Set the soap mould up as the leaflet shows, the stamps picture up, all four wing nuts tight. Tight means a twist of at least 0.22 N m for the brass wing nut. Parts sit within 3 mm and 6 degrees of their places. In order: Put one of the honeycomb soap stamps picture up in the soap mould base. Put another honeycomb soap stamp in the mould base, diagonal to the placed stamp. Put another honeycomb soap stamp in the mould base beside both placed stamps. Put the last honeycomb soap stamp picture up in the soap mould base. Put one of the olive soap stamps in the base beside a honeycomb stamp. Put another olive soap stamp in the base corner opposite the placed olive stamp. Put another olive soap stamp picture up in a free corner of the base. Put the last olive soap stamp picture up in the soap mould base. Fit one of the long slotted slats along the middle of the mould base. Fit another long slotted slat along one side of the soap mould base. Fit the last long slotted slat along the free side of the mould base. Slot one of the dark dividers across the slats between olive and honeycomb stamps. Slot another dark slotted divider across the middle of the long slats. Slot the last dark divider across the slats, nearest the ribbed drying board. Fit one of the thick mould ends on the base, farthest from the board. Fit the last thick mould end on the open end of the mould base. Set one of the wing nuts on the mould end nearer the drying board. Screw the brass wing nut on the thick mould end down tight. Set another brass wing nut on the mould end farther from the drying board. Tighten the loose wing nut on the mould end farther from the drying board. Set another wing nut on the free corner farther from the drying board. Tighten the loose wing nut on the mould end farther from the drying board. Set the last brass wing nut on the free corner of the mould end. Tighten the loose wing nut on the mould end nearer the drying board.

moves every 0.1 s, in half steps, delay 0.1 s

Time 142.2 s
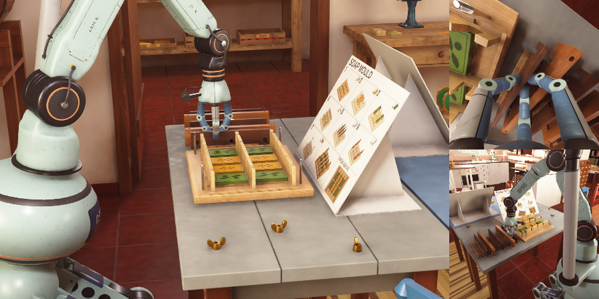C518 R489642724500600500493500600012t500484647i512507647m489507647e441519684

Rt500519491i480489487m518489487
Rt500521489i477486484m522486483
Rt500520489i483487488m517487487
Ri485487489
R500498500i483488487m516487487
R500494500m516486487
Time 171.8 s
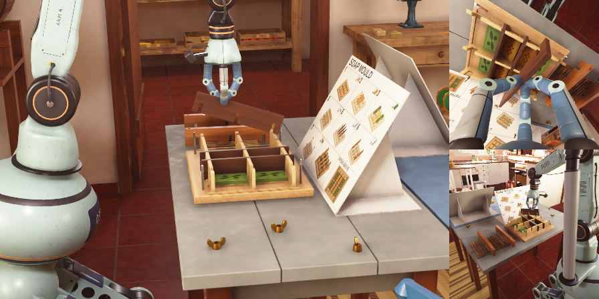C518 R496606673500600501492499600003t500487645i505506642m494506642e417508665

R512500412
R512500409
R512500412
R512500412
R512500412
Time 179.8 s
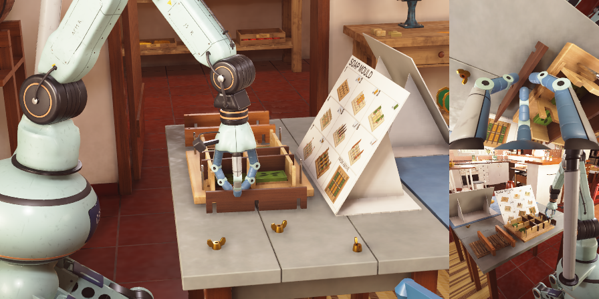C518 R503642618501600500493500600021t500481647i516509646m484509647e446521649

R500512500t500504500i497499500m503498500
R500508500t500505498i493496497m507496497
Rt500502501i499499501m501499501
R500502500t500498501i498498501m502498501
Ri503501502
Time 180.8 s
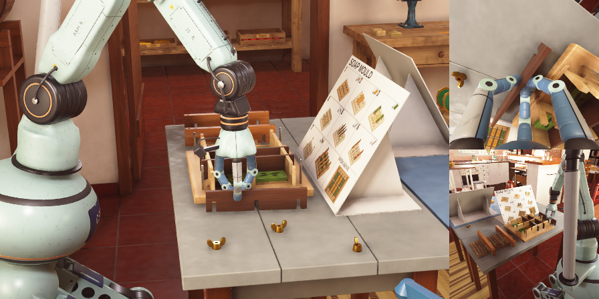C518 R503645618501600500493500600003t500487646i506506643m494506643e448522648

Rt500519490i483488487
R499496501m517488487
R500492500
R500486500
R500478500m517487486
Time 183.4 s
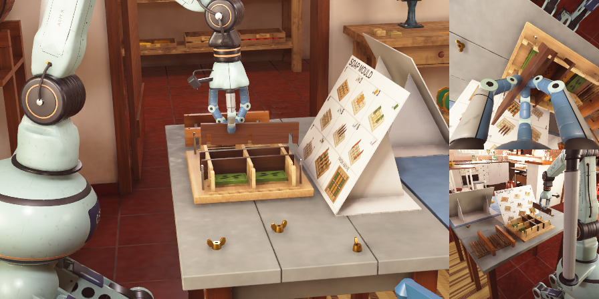C518 R500613640502600498491503600003t500487646i505506643m495506643e424510663

R486504622500496497500
R487510612500496497500
R488514602500496497500
R488522588
R492528572500498500500
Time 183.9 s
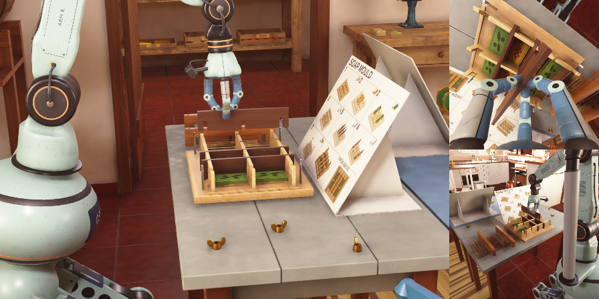C518 R497615674505600494487506599003t500488646i505506643m495506643e419508665

R494534552500498500500
R497538535
R496534518
R499526507
R500514500
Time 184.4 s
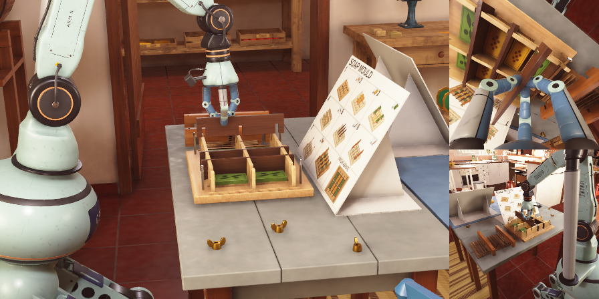C518 R495623687505600494486507599003t500488646i505506643m495506643e425510668

hold
hold
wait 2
R500502500
R501506501
R501510501
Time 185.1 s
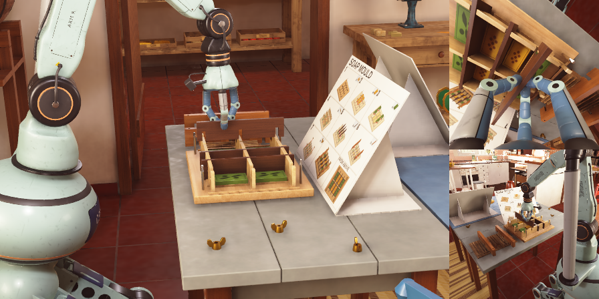C518 R495625687505600494486506599003t500488646i505506643m495506643e426510668

R500512500
R500512500
R500510500
R500510500
R499510499
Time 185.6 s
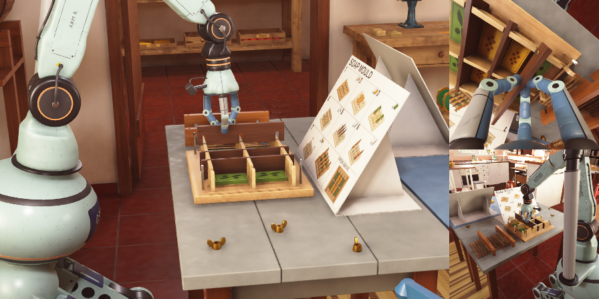C518 R496628687505600494486506599003t500488646i505506643m495506643e428511669

R500510500
R500510500
R500510500
R500510500
R500510500
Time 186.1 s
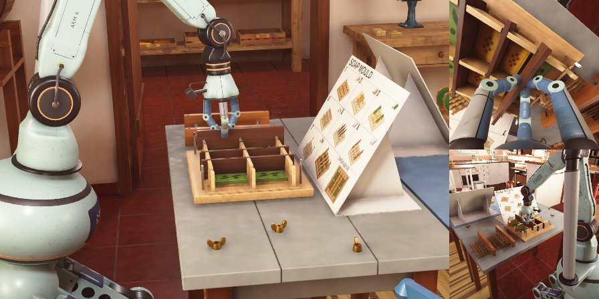C518 R496631687505600494486506599003t500488646i505506643m495506643e430512669

R500510500
R500510500
R500510500
R500510500
R500510500
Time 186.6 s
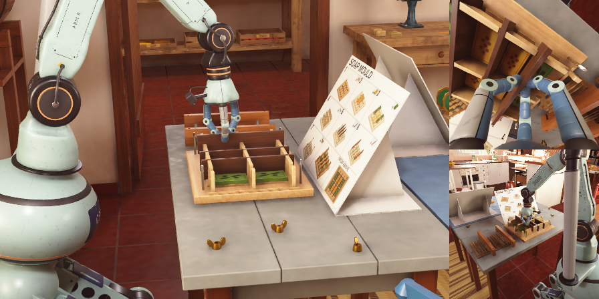C518 R496634687505600494486506599003t500488646i505506643m495506643e431513670

R500510500
R500510500
R500510500
R500510500
R500510500
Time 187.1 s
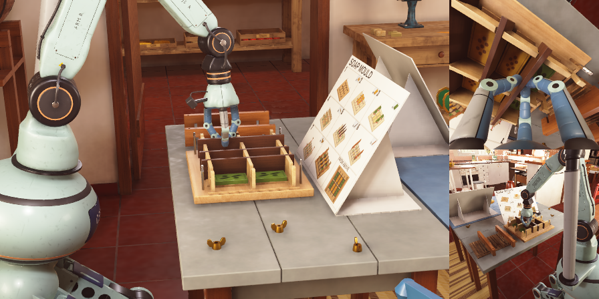C518 R496637687505600494486506599003t500488646i505506643m495506643e433513671

R500510500
R500510500
R500508500
R500506500
hold
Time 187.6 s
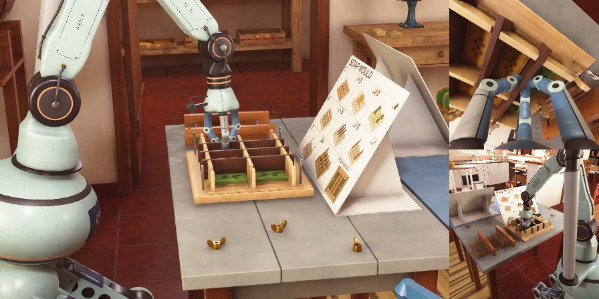C518 R496640687505600494486506599003t500488646i505506643m495506643e435514671

hold
Rt500511494i490493493m510493493
Rt500501500i499499500m501499500
Rt500498500i502501500m498501500
Rt500496500i503502500m497502500
Rt500496500i504502500m496502500
Rt500497500
Ri502501500m498501500
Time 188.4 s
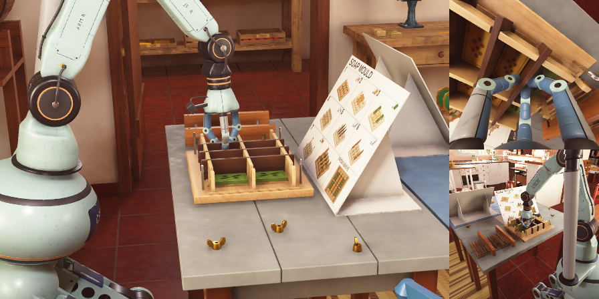C518 R496640687505600494486506599010t500484646i508508643m492508644e435514671

Rt500499500i504501501m496501501
Rt500499500i505501502m495501502
Rt500498500i506501502m494501502
Ri504501502
Ri503500501
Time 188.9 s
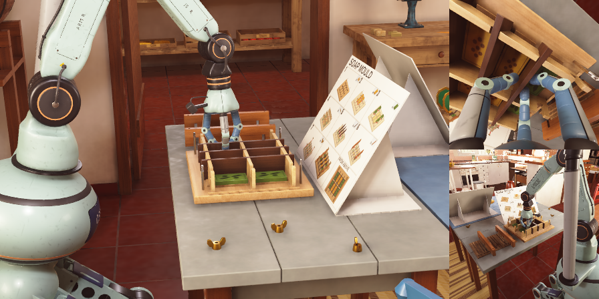C518 R496640687505600494486506599020t500481646i515510645m485509646e435514671

Ri502500501
hold
R500498500t500498500i502501500m497501500
R500486500i502501500
R499470501i502501500
R496468516
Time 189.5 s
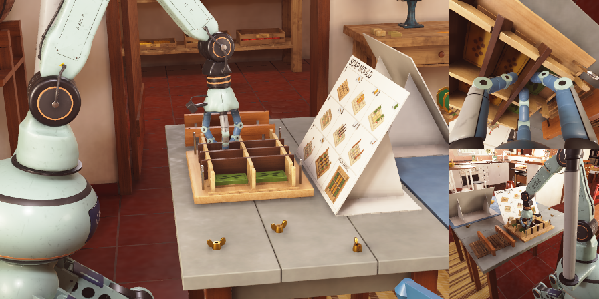C518 R496639687505600494486506599025t500479646i518510646m482510646e434514671

R494472536t500495500i505503500m495503500
R490480562501502501500
R487488587504504504500
R484494607506506506500
R483498616506506506500
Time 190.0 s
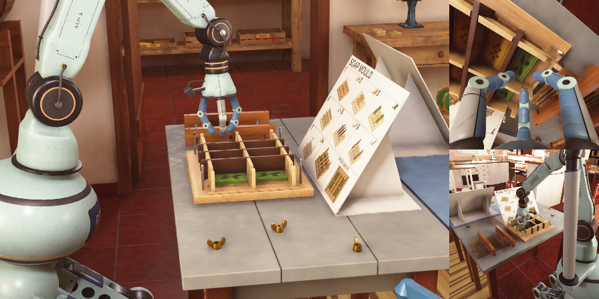C518 R493632700504600495487505599036t500474646i523513646m477513646e432513673

R483502611506504506500
R483504599506504506500
R485506582506504503500
R490510565504502501500
R494514541
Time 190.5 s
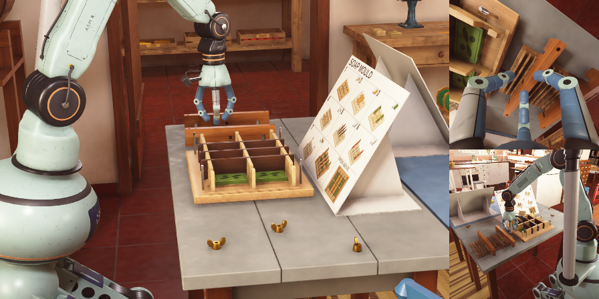C518 R490632726501600499491502600037t500473646i523513646m477513646e437517683

R496518521
R497512509
hold
hold
hold
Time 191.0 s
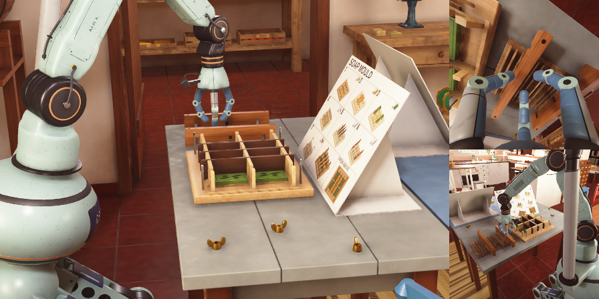C518 R488635734500600500492500600037t500473646i523513646m477513646e439519686

hold
R500506500
R500510500
R500516500
R499518499
R500518500
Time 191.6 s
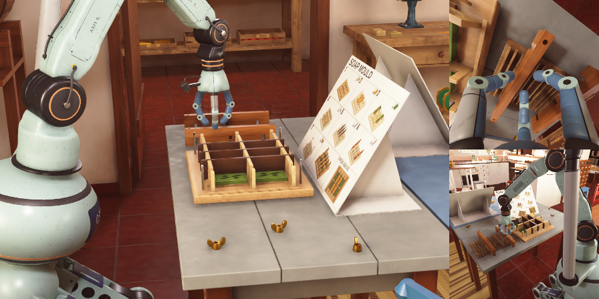C518 R488638734500600500492500600037t500473646i523513646m477513646e440520687

R500516500500502500500
R500514500t500505499i494496498m506497498
R500512500t500504500i497498500m503498500
R500508500t500500501i499500500m500500501
Rt500505498i493496497m507496498
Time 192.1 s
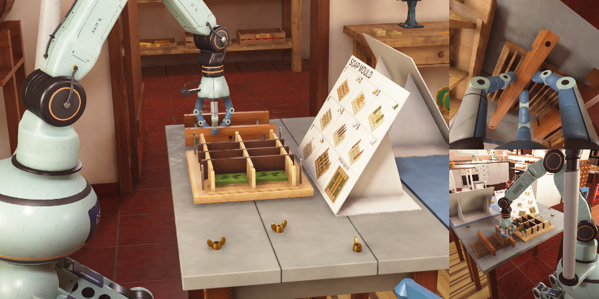C518 R488642734500600500493500600030t500477646i520511646m480512645e441521689

Rt500504501i497499501m502499501
R500500500t500505500i497498500m504498500
Rt500508497i491494496m510494496
Rt500517491i480488487m520487487
Rt500521488i476485483m524485483
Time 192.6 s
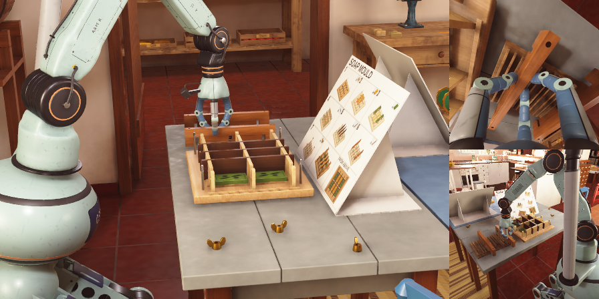C518 R488642734500600500493500600020t500480646i514510645m486510645e442521689

Rt500521488i484487488m516487488
Rt500525486i490486492m510486492
Ri490485492m509485492
R500496500t500524487i491484492
R500492500i491483491m509484491
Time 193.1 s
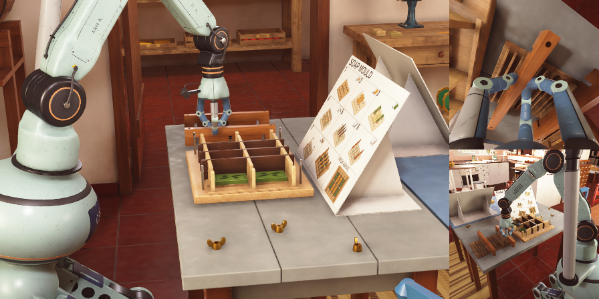C518 R488642734500600500493500600011t500480646i506508641m494509641e442521689

R500484500
R500476500i492483491m508483492
R500466500
R500460500i493483492m507483492
R500456500
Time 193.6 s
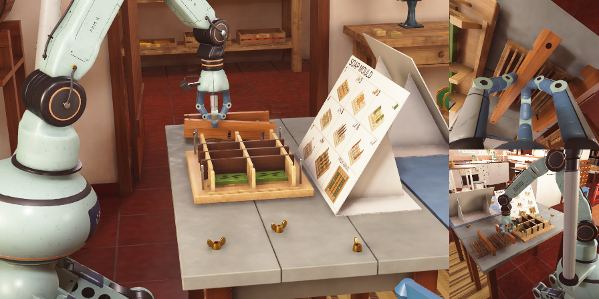C518 R488636734500600500493500600010t500480646i506508641m494508642e439520687

R500460500t500525486i494482492m506483492
R500470500
R500480500t500524488i485487488m515487487
R500490500
hold
